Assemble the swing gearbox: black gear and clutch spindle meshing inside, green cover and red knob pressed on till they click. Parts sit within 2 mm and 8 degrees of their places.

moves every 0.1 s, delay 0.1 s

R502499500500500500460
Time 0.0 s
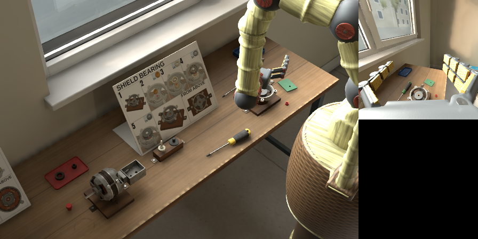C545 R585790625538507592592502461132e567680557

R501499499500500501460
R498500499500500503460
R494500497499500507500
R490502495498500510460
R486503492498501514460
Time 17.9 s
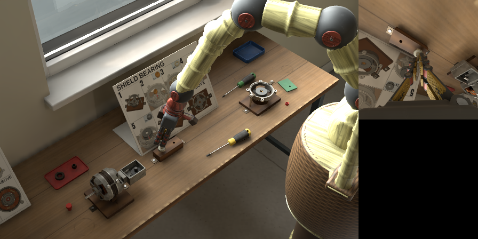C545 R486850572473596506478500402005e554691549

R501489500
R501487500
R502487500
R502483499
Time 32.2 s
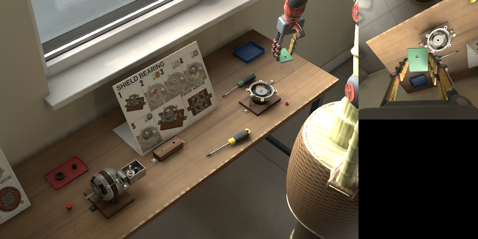C545 R607813660498599511406502466055e623662587

R465463471508508506500
R464466469507508507500
R462468468505508508500
R461471467502508508500
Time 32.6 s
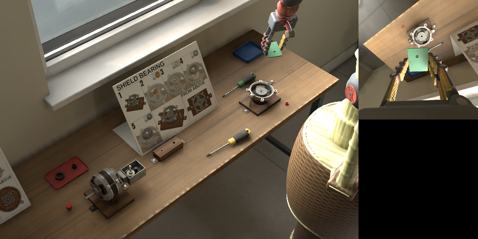C545 R593798648493597524403498477055e620649568

R460474466500508507500
R458476465498508506500
R457478464497508506500
R457481464496508506500
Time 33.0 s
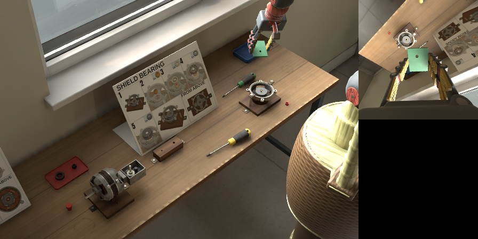C545 R577787634487595527401490489055e618642554

R457483463495508507500
R457486463495509507500
R457488462495509506500
R456489463494509506500
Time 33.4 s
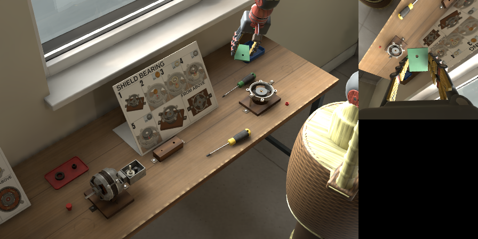C545 R559781619483595525402482503055e617639544

R456491463494509506500
R455493463494509506500
R456496462494508506500
R456498462494508506500
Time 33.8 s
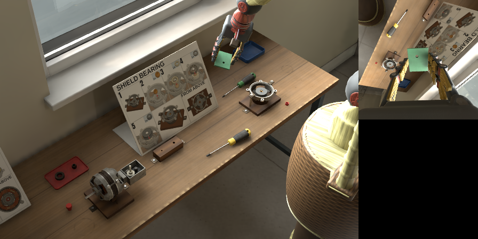C545 R540777604479596521405475517055e613638539

R456499462494509506500
R456501462494509505500
R457504462494509505500
R456506463494509505500
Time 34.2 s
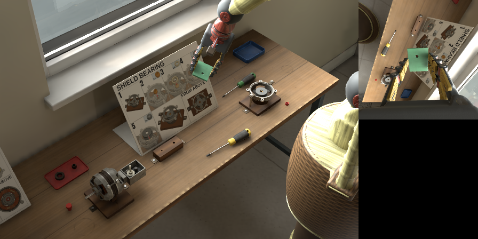C545 R522778588475595517410471532055e606640537

R457507464493509505500
R457509464493509504500
R458512464493508502500
R458516464493508499500
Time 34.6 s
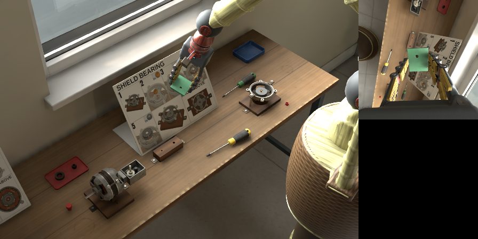C545 R504781573473595513416470546055e595643535

R459518465492509496500
R460521466492509493500
R462524467493509491500
R464529468494508490500
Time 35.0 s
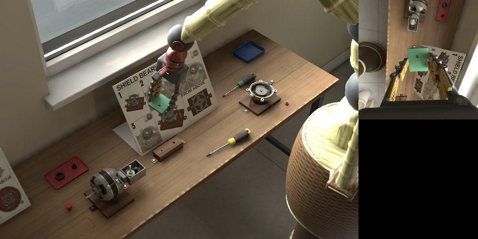C545 R486789558480598506422480559055e578652533

R466532469495508491500
R469536472497508493500
R473539475498507494500
R478544479499506496500
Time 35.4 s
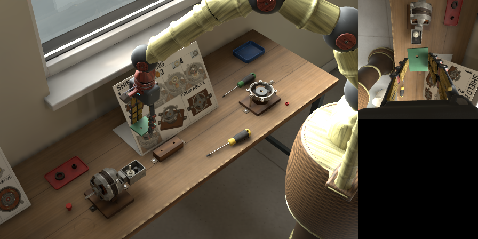C545 R471803545495600502428496569055e558668531

R482547484499505498500
R487545489
R493539494500502501500
R498529498
